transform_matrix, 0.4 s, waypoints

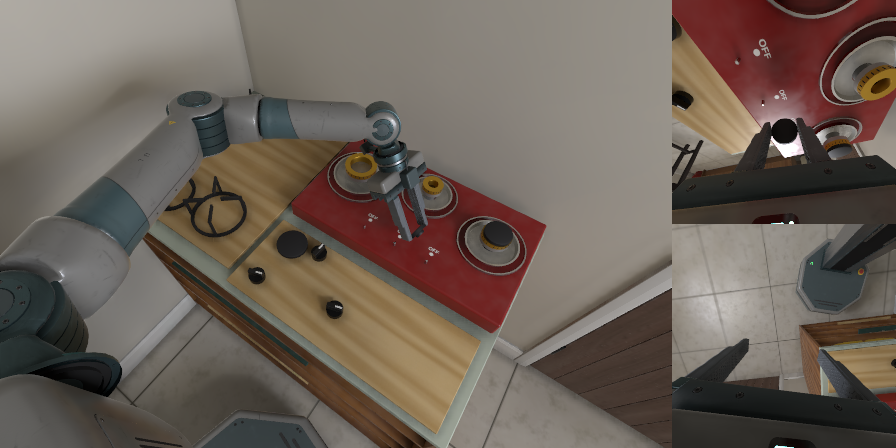R 361 -357 296, -1 0 -100, 0 100 0, 128. L 688 176 129, 5 -51 -86, 100 9 0, 47. Base. Camera 256 -64 827, 36 43 -83, 77 -64 0
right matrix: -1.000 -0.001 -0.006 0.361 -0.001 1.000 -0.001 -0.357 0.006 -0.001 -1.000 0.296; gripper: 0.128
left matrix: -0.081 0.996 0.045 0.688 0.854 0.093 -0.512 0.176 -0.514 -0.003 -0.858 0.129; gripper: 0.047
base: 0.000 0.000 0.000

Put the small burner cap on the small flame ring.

right matrix: -1.000 -0.001 -0.006 0.361 -0.001 1.000 0.000 -0.356 0.006 0.000 -1.000 0.296
left matrix: 0.046 0.999 -0.009 0.707 0.977 -0.047 -0.208 0.188 -0.208 0.000 -0.978 0.155; gripper: 0.034
base: 0.000 0.000 0.001
